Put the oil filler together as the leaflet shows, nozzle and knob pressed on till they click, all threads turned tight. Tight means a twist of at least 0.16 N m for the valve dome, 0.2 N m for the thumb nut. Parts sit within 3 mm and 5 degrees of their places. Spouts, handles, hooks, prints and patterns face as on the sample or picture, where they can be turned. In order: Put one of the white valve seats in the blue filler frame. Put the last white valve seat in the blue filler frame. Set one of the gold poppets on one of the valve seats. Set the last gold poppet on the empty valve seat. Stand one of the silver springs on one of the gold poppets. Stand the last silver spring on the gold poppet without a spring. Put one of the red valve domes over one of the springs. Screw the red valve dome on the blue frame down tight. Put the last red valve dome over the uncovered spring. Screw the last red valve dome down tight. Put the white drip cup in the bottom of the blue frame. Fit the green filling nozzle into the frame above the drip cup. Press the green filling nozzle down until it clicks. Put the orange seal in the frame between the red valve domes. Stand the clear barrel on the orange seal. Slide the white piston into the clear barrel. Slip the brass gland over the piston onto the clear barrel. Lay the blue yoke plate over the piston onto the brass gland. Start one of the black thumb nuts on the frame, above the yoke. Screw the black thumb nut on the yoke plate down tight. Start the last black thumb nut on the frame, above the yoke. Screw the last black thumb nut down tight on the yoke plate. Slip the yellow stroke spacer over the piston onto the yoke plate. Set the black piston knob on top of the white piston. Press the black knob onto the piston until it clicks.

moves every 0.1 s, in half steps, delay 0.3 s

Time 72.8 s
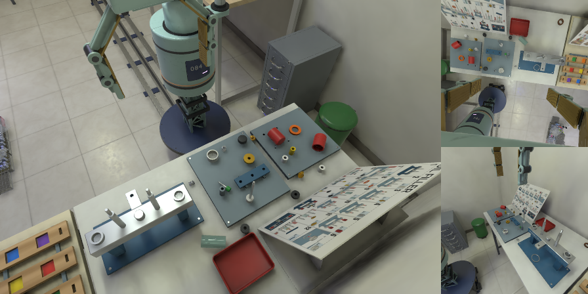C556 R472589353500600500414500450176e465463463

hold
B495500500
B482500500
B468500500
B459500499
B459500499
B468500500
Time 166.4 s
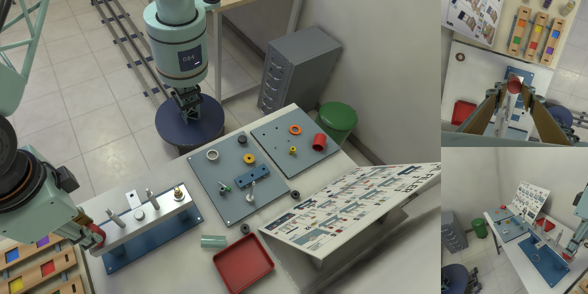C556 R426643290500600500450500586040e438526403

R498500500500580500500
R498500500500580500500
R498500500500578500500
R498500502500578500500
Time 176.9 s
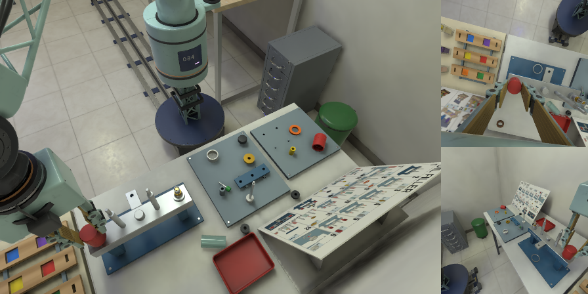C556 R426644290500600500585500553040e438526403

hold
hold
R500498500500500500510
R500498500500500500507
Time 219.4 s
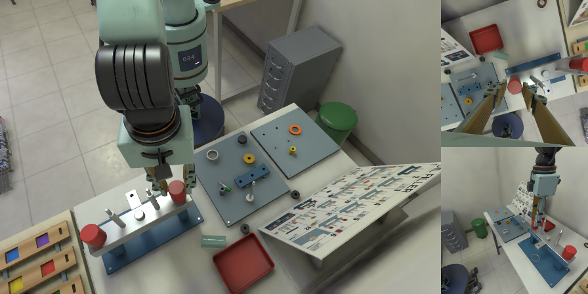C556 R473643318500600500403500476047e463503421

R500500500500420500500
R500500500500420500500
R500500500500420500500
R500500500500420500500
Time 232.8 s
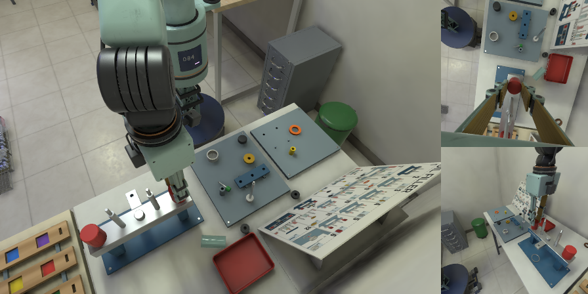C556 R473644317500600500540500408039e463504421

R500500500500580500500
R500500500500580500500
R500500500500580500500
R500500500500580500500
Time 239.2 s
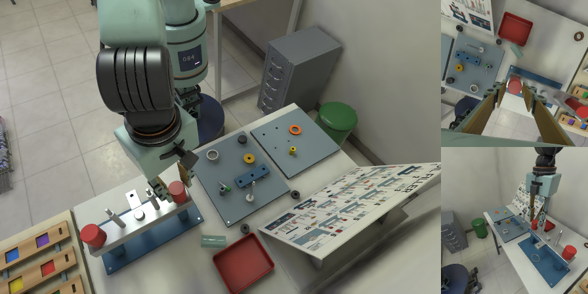C556 R473644318500600500438500421047e463503421

R500500500500438500500
R500500500500468500500
hold
hold
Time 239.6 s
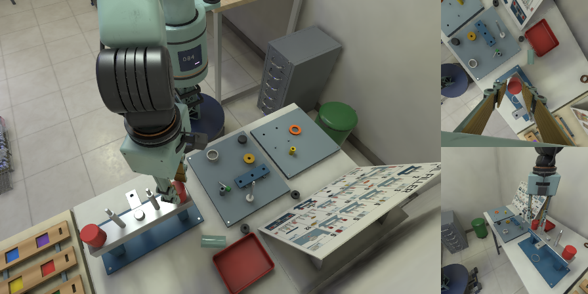C556 R473644318500600500489500401047e463504421

R500500500498502500488
hold
hold
hold
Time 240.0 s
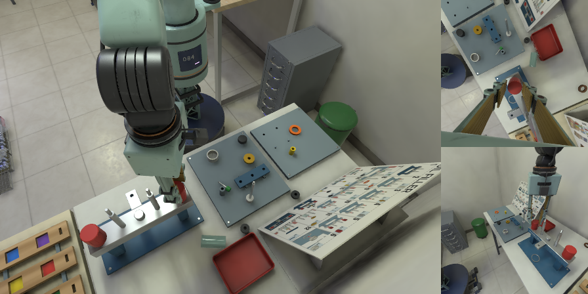C556 R473644318500600500492500400047e463503421

R500500500
hold
R500500500502504500493
R500500500502532500500
R500500500500564500500
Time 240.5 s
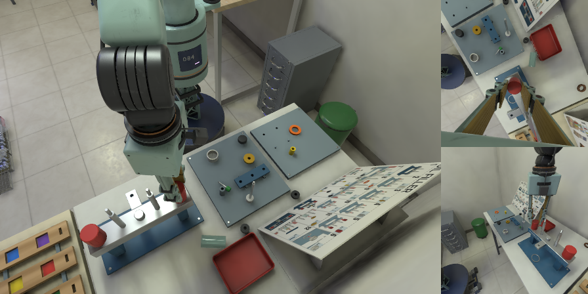C556 R473644317500600500492500400040e463503421

R500500500502576500500
R500500500502580500500
R500500502500578500500
R500500502500560500500
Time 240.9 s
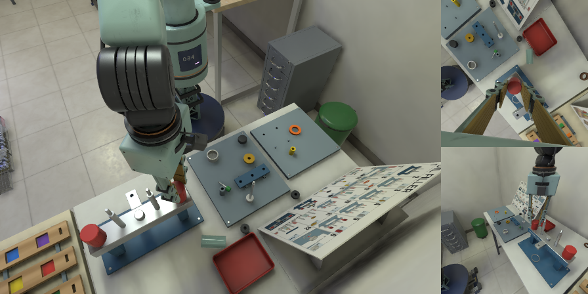C556 R473644317500600499467499406039e463503421

R500500502500538500504
R500500502500528500500
R500500502500526500500
R500500502500526500500
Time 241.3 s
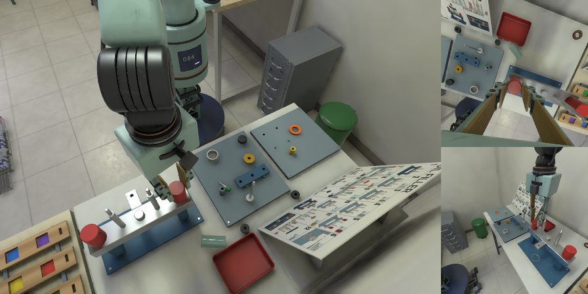C556 R473644317500600500420500439039e463503421

R500500502500526500500
R500500502500524500500
R500500502500534500500
R500500502500556500500
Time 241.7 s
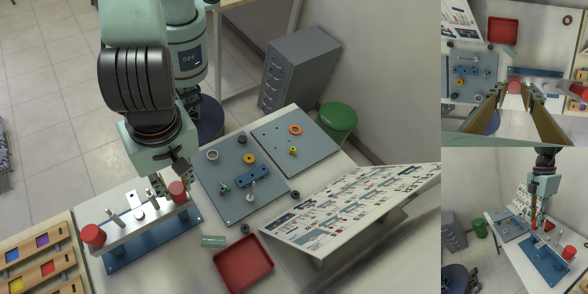C556 R473644317500600500410500457039e463503421

R500500502500574500500
R500500502500580500500
R502500502500580500500
R502500502500580500500
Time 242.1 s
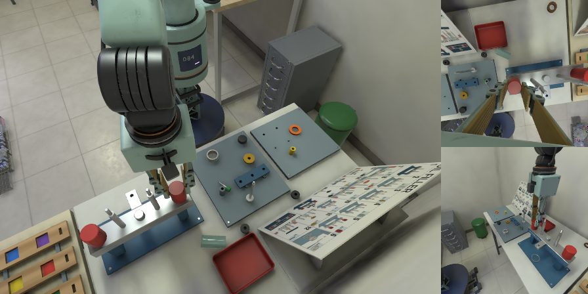C556 R473644317500600500401500484039e463503421

R502500502500580498500
R500500502500578498500
R502500502500560500500
R502500502500540498500
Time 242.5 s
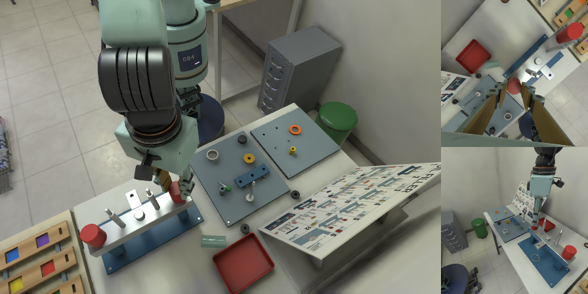C556 R473644317500600499414500551039e463503421

R502500500500530498500
R502500500500526498500
R502500500500526500500
R502500500500526500500
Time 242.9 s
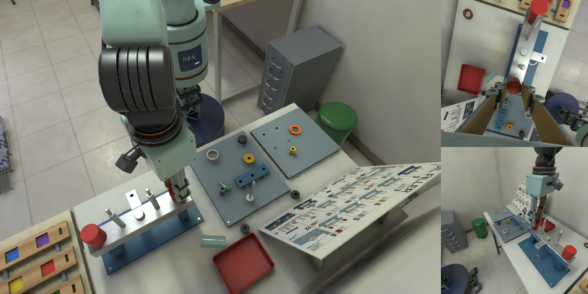C556 R473644317500600500440500580039e463503421

R502500500500526500500
R502500500500532498500
R502500500500552498500
R502500500500572500500
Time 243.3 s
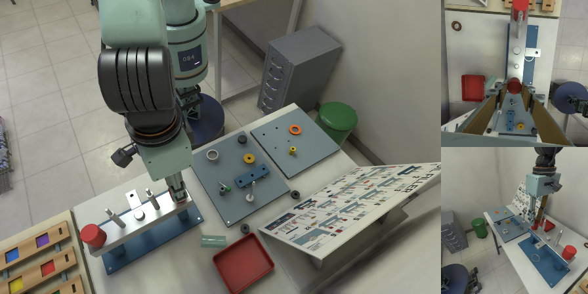C556 R473644317500600500460500592039e463504421

R500500500500488500500
hold
hold
hold
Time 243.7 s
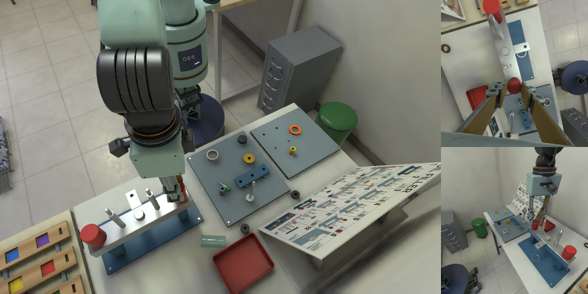C556 R473644317500600500495500600039e463504421

hold
R500500500500530500500
R500500500500560500500
R500500500500572500500
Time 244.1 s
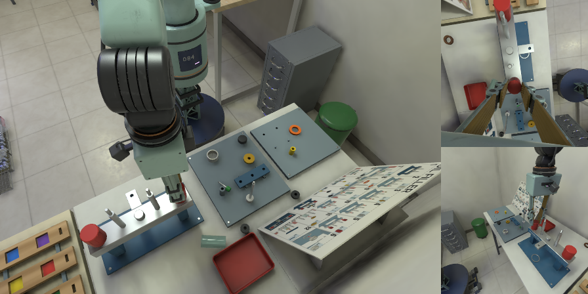C556 R473644317500600500476500597039e463504421

R500500500500568500500
R500500500500544500500
R500500500498516500490
hold
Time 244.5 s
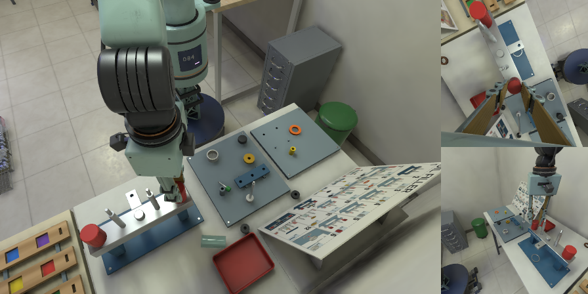C556 R473644317500600500511500599040e463504421

hold
hold
hold
hold
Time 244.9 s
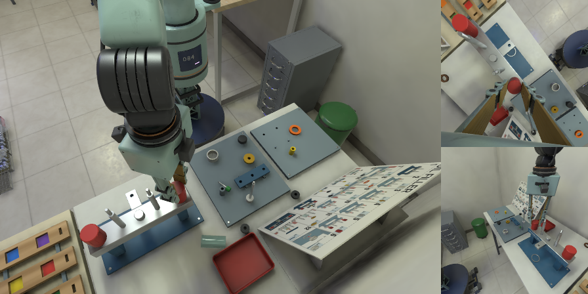C556 R473644317500600500529500596040e463504421

R500500500500502500510
R500500500500502500507
hold
hold
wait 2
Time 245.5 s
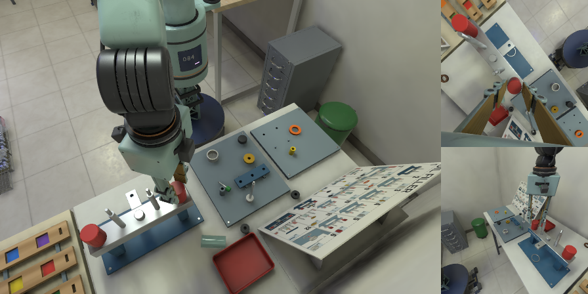C556 R473644317500600500530500596050e463504421

hold
hold
R500500500500500500487
hold
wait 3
